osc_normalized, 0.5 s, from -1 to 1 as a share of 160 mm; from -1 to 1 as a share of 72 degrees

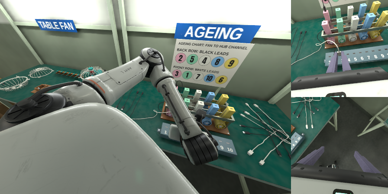R 385 -353 283, 24 -11 -97, -42 -91 0, 128. L 423 164 126, 55 41 -73, 59 -81 -1, 15. Base. Head 52 42. Camera 121 65 566, 45 59 -67, 79 -61 0

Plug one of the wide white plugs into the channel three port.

[0.000, 0.000, 0.000, 0.000, 0.000, 0.000, -1.00, 0.104, 0.036, -0.266, 0.051, -0.075, -0.007, 1.00, 0.000, 0.000, 0.000, 0.000, 0.000]
